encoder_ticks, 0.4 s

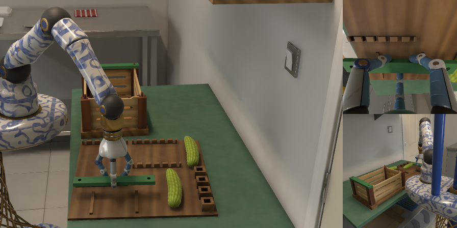R joints 48 44 -3 93 3 44 -18, 391 -389 71, 1 0 -100, 83 -56 1, 46, tips 0 -30 146, 26 18 146, -27 15 150. Torso joints 571. Base. Camera 345 -1760 956, 15 89 -43, 99 -15 2
2593,2544,2019,3101,2080,2544,1847,46,0,-30,146,26,18,146,-27,15,150,571,0,0,2048

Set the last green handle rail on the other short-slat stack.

2517,2437,2015,3237,2075,2519,1913,31,0,-27,145,21,18,145,-16,9,147,571,0,0,2048
